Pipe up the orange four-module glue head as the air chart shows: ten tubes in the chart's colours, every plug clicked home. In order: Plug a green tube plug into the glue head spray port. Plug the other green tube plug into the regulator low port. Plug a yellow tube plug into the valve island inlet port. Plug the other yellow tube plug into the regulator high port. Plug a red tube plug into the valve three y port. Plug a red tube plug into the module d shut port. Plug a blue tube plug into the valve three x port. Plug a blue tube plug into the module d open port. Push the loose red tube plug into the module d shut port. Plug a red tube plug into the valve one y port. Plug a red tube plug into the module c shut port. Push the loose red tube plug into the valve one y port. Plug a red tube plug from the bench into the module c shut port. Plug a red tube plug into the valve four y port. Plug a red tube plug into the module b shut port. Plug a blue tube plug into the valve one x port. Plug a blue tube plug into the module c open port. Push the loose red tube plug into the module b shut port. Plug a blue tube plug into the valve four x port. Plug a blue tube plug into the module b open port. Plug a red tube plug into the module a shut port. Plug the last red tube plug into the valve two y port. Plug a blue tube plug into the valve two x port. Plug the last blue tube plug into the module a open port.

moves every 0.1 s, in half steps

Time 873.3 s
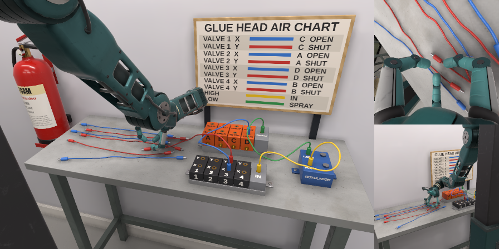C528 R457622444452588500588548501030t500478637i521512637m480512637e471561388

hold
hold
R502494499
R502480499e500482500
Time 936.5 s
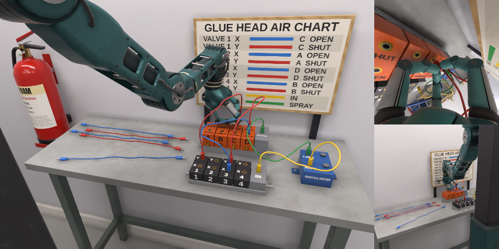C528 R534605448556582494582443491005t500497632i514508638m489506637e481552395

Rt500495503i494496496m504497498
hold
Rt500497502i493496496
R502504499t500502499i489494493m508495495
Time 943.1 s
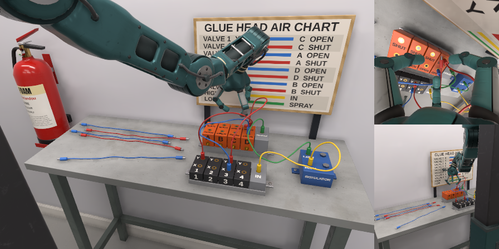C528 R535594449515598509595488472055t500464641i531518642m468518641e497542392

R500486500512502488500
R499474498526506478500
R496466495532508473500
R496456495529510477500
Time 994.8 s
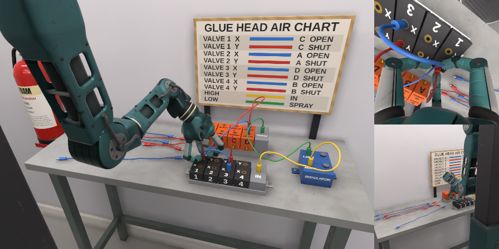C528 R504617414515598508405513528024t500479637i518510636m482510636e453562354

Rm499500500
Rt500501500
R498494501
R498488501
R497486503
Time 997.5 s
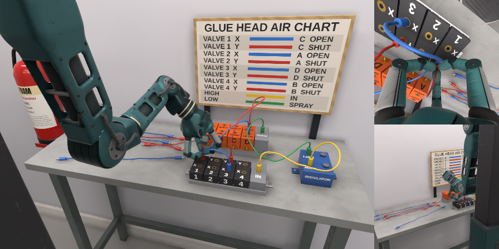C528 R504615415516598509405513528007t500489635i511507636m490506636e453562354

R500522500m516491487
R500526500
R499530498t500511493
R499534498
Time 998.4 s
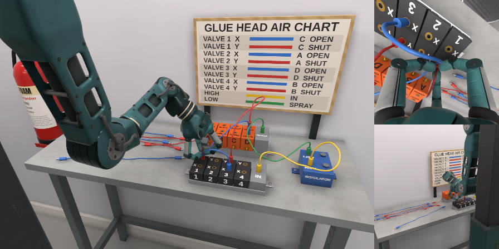C528 R504615415517598510405513528008t500489633i512507634m490506635e453562354

R500504500t500512493i482490487m516490487
R502502499t500504498i493496496m506496496
Rt500499499i500500499m500500499
Rt500498499i501501499m499501499
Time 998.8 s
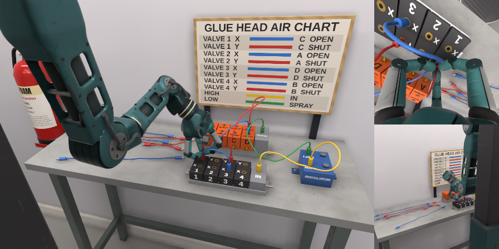C528 R504615415515598508405513528008t500489634i512507635m490506635e453562354

Rt500497499i502501499m498501499
R500502500t500497500i503501500m497502500
Rt500495501i504503501m494504501
Rt500494502i504503501m493504501
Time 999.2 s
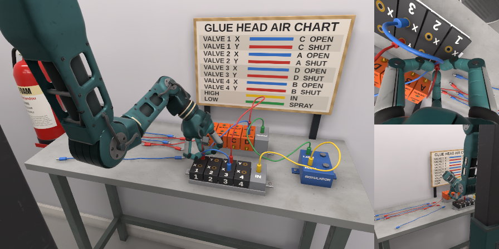C528 R504615415515598508405513528014t500485633i514508635m487508635e453562354

Ri504502501m495503501
Rt500496502
R500498500t500497501i503502501m498501501
R500490500t500492501i507504501m494504501
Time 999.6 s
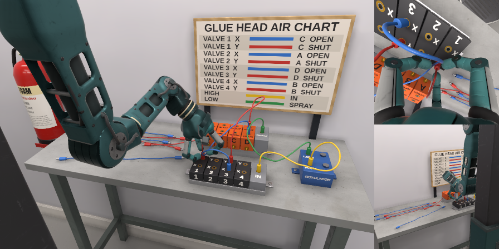C528 R504615415516598508405513528025t500479636i518510636m482511636e453562354

R500480500t500487503i511506503m489506503
R500466500t500485508i515508510m486508510
R498454501t500483516i516509516m484509516
R494446502
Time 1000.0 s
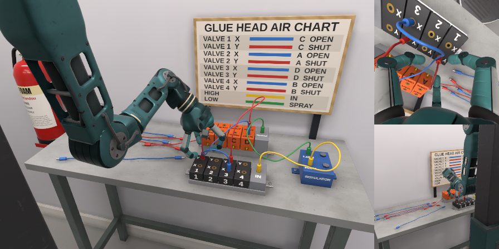C528 R504608415516598508405513528058t500463644i533519645m467519645e453562354

R493444503t500493508
R493442503
R491442504
R489442505
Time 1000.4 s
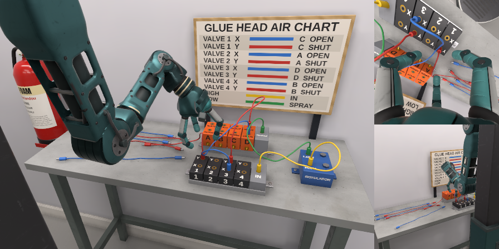C528 R503598415516598508405513528072t500456653i539522653m461522653e453561357

R488446503
R492466501
R496488502
hold
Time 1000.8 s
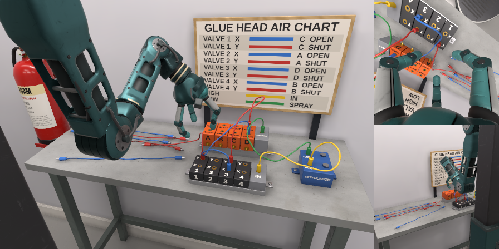C528 R500589416516598508405513528072t500456652i539522653m461522653e454561359

hold
R498494501514508503500
R496486502531516507500
R494486500547528513500
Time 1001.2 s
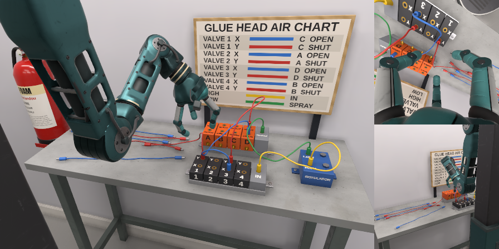C528 R500588417514597517406508534072t500456652i539522653m461522653e454561357

R491492499556540520500
R488494503559548527500
R485496506558550530500
R483498511553550534500
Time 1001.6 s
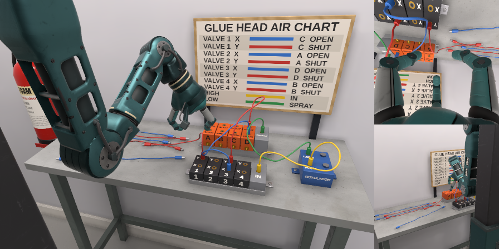C528 R498586418510585552423473558072t500456652i539522653m461522653e450563347

R480498515551552539500
R478498516546552543500
R476500516543552545500
R474502520538554549500
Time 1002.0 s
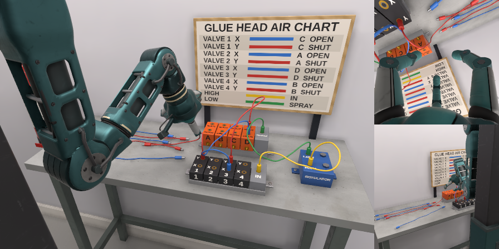C528 R493585422511566574461434564072t500456652i539522653m461522653e447563341

R472502522533554553500
R471504525528552557500
R470506526525550559500
R468506527519550561500
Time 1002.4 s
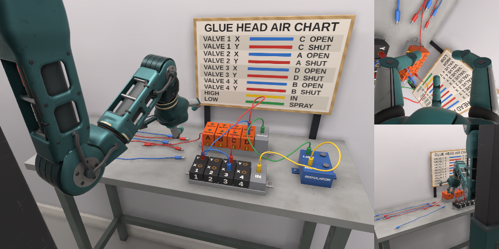C528 R487585427518555582515416553072t500456652i539522653m461522653e445563338

R468504527514548564500t500502496i497498496m503498496
R467504529509546568500t500507491i493496489m507496489
R467506529504546568500t500511486i490494484m510494484
R467508531498544568500t500511488i491495488m509495488
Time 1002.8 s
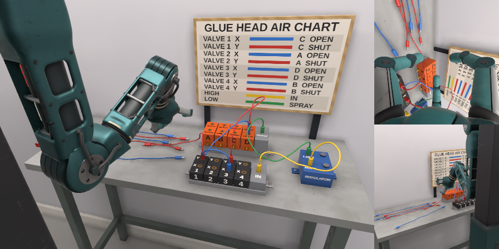C528 R480587433520558579567433533056t500463644i531518643m469518643e447563341

R469508530493542570500t500509492i491495493m509495493
R471508529486538571500t500506497i491495498m509495498
R473510529480536571500i495497499m505497499
R475510528474534572500t500503500i495497500m505497500
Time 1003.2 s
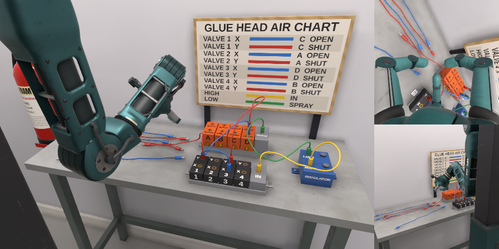C528 R473589439508572568597477512035t500473637i522512636m478512637e452562349

R477512527468530570500t500505500i496498500m504498500
R477514527465524567500t500504500i499499500m501499500
R473518529462516559500t500506497i495497496m505497496
R459538541458500546500t500501500i499499500m501499500
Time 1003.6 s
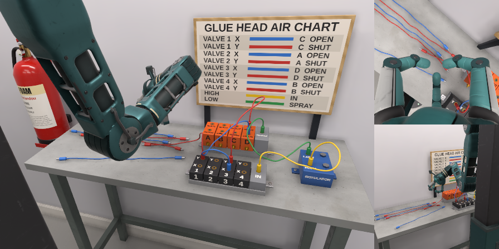C528 R467592444481585549597525494027t500477636i519511636m481511636e460560361

R444558552459486532500t500501499i497498499m503498499
R449562543459482526500t500506497i490494495m510494495
R465554525457488522500t500501500i499499500m501499500
R483538511464494517500t500500502i502501502m497501502
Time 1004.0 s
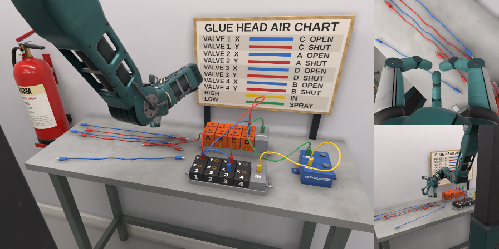C528 R457604452460589519590543492013t500482634i512507633m488507633e467551381

R494522502473498513500
R499508498484498509500i504502502
hold
hold
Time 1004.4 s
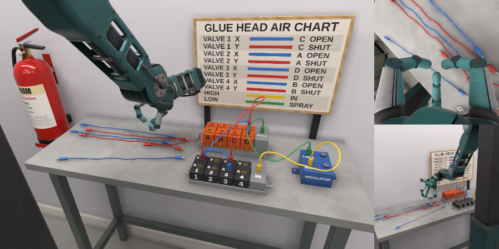C528 R456606452453588507587547487023t500479637i517510636m483510636e471545389

hold
R500504500
R500516500e499516498
R500530500e498534496
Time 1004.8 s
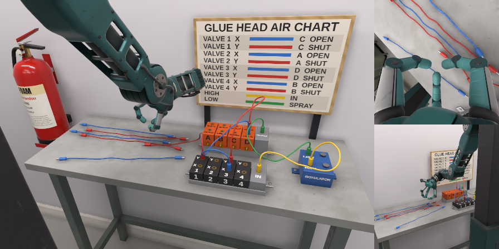C528 R456608452453588507587547487024t500479637i517510636m482510636e471546389

R500546500e499546498
R501552502e501546502
R501552502e501546502
R500544500e499548498
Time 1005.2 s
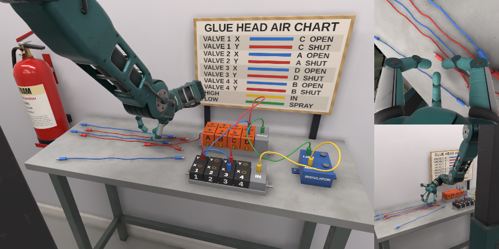C528 R456618452453588507587547487024t500479637i517510636m482510636e471556389

R500530500e498542494
R500514500
R500502500
hold
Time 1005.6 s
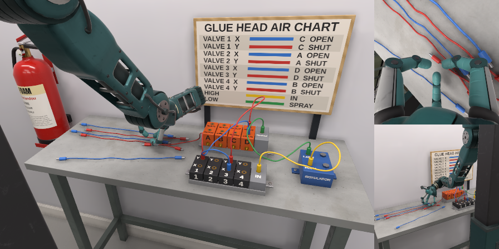C528 R456622452453588507587547487024t500479637i517510636m482510636e471561389

hold
hold
R480506500t500498500i502501500m498501500
R460510497
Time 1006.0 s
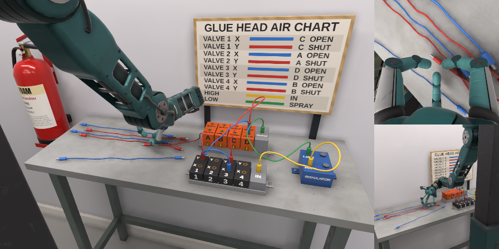C528 R454623452453588507587547487025t500479637i518510636m482511637e470561389

R448514496
R449512497501500502500
R452512499
R456514499501498502500
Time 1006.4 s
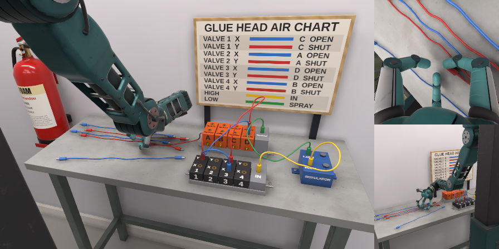C528 R443625452453588507587548487028t500478637i519511636m481511637e464564386

R471518497
R488520498
R497516499
R503508503
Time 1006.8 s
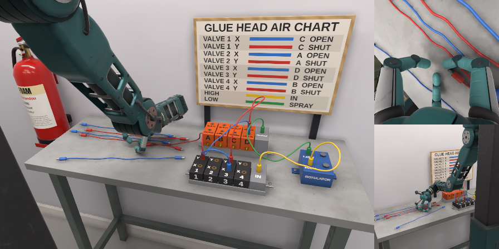C528 R441628451452588507587548488027t500478637i519511636m481511637e463564387

R516504506
R528504510
R539502510
R541502505i503501502
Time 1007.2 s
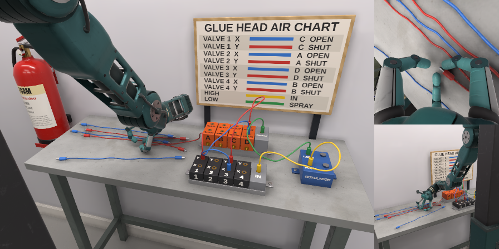C528 R446629453452588507587548488026t500478637i517510635m481511636e466562390

R539502499
R533502497t500504500i500500502m502499501
R524502496t500502499i499500500m502499499
R516504496t500505497i496498498m505497497
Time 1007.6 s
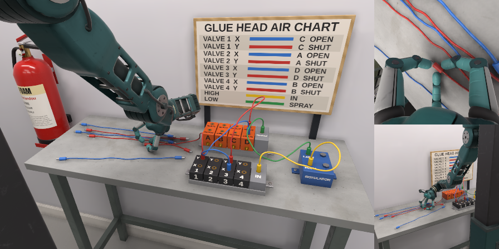C528 R452629453452588507587548489023t500480636i516509636m482510636e470559392

R507508497t500507496i492495495m509495494
R503510497t500506497i493496496m508496496
R501512497t500499502i501501503m499501503
R500514496t500501503i503502503m497502503
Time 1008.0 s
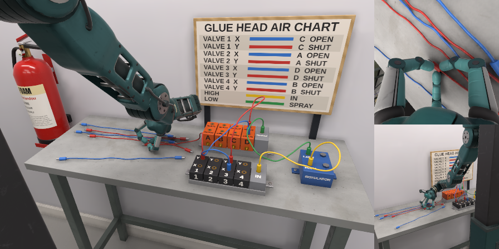C528 R452629453452588507587548489015t500484635i513508634m486508634e471558393

hold
Rt500504501
hold
Rt500504501
hold
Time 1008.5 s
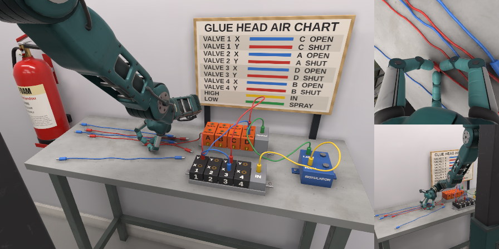C528 R452629453452588507587548489015t500485636i514508635m485509635e471558393

hold
hold
Rt500504500
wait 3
Rt500501499i499499500m502499499
Rt500504497i495497498m506497497
Rt500507495i492495495m509495494
hold
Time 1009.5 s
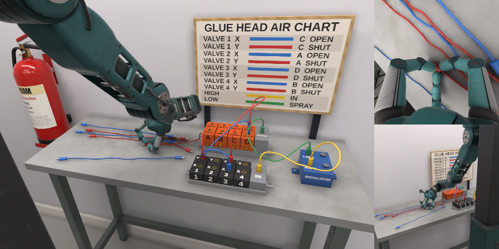C528 R453629453452588507587548489011t500489633i513508634m486508634e471558393

Ri492495495
R500512496t500502500m508495495
R500502496
R500490496i491495495m509495495
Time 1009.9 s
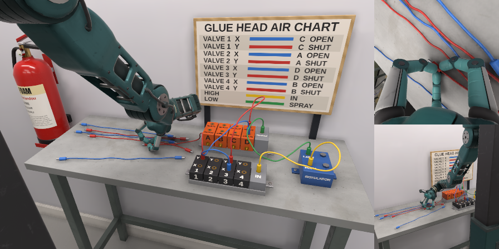C528 R453629453453588507587547488009t500492632i513508635m486508635e471558392

R499480498504500500500t500501501
R499474498513500495500i490494494m510494494
R500470496524500485500t500501500
R501464493534498477500
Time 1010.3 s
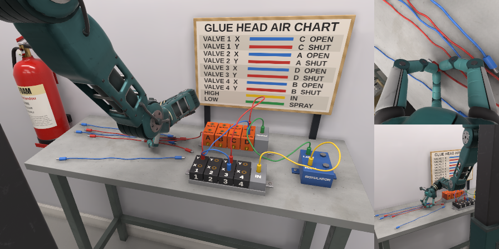C528 R453623452459590517590542494008t500493632i513507636m486508636e467565384

R515446494536498467500
R531428496532498458500
R555420497526502452500
R558438498515504459500
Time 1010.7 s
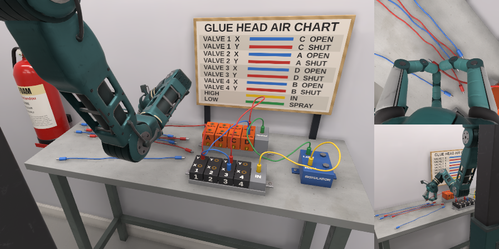C528 R462609452487592537599514500008t500494632i513507636m486508636e461572372

R537468500
R512492502502502495500
hold
hold
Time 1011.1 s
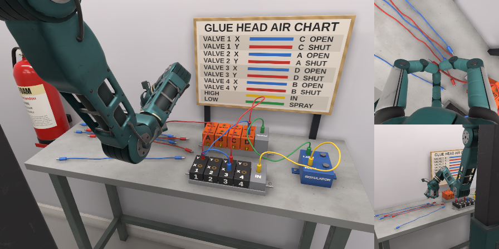C528 R465607452492592539600509499008t500494632i513507636m486508636e461572371

hold
hold
R508494499500500496500
R519486499502502490500
R551472498504508479500
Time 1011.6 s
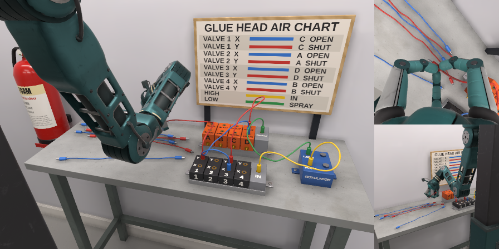C528 R467605452495592539600506499008t500494632i513507636m486508636e461572371

R583464496504512468500
R602464496500514463500
R609472496496516465500
R611482497493516468500
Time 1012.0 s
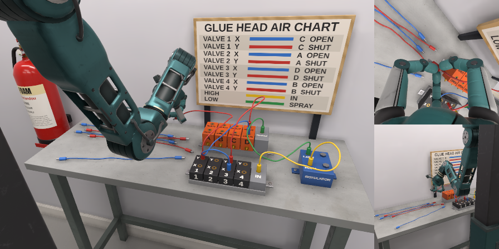C528 R487599451521590539598482489008t500494632i513507636m486508636e464571373

R611488497489516470500
R612494499488516470500
R612498499484516472500
R612504499479516472500
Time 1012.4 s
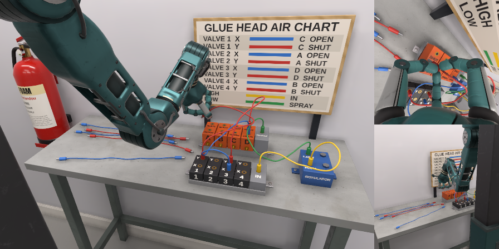C528 R508597450540587530592464482008t500494632i513507636m486508636e470567379

R610510499475514471500
R604520500464512472500
R593524500458508472500
R562520502462502481500
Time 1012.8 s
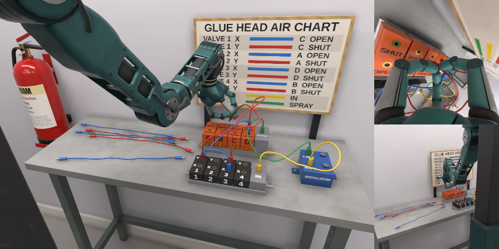C528 R533600449560580504579441486008t500494632i513507636m486508636e478558390

R529516501472500490500
R507508501485500495500
hold
hold
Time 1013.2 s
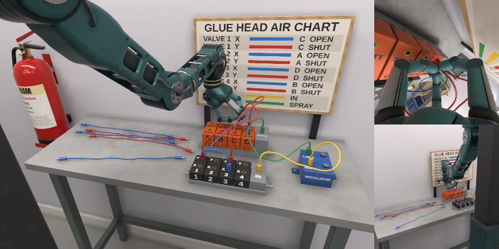C528 R537602449564576493576435494008t500494632i513507636m486508636e480552395

hold
hold
hold
hold
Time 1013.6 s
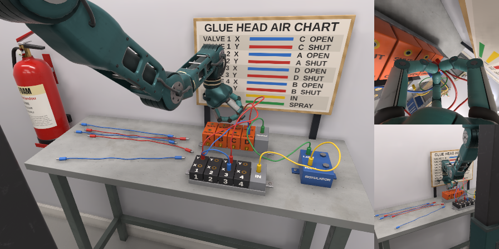C528 R537602449564576493576436494008t500494632i513507636m486508636e480552395

hold
hold
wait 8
R496506500503502501500
R494512500504506500500
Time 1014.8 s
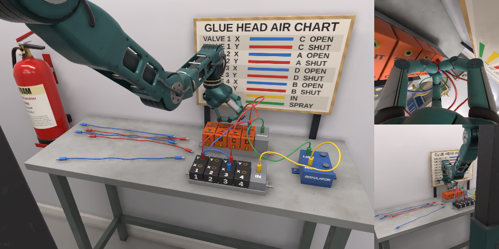C528 R537603449564577494576436493008t500494632i513507636m486508636e480552395

R497512499
R501508497
R506506493
R506504493
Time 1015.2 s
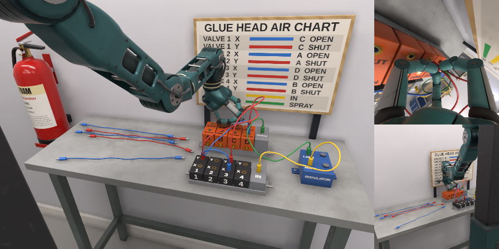C528 R537605448564577493576436490008t500494632i513507636m486508636e479553394

R505504496
R503504497
R501504497
hold
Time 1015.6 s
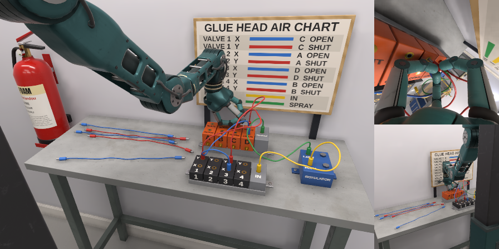C528 R538605448564577493576436490008t500494632i513508636m487508636e480553394

R494502502
R491500504501500502500
R487502505502500504500
R487502505501500508500
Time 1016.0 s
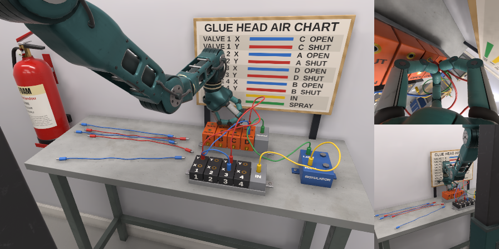C528 R537605448563577494577437490008t500494632i513508636m487508636e479554394

R488504503500500511500
R490504502500500511500
R490506502501500513500
R492506501501500513500
